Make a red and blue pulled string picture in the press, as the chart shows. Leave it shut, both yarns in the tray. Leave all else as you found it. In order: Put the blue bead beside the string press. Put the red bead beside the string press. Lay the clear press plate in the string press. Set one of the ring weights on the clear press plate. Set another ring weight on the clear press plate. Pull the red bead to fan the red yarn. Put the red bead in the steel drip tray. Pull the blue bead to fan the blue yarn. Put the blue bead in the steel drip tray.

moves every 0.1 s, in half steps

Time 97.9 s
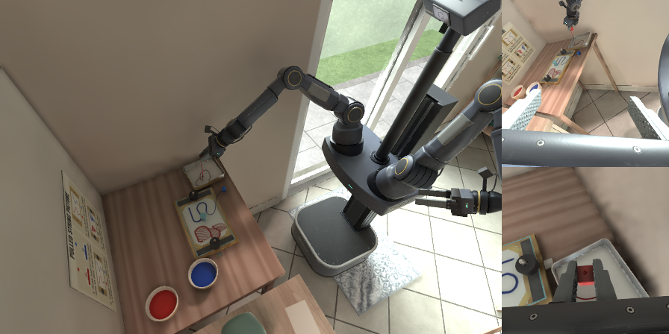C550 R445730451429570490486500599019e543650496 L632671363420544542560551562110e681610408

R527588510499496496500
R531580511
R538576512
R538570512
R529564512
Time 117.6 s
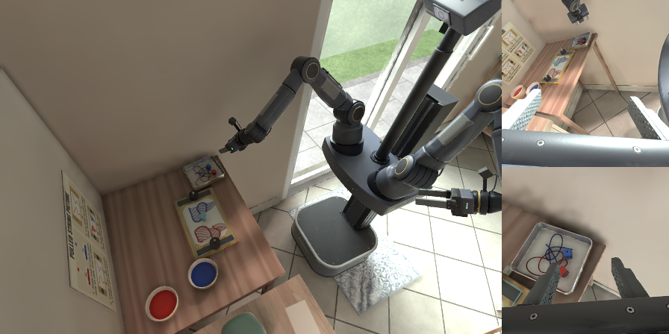C550 R472721464441573536552500585065e555634486 L632671363420544542560551562110e681609408

done
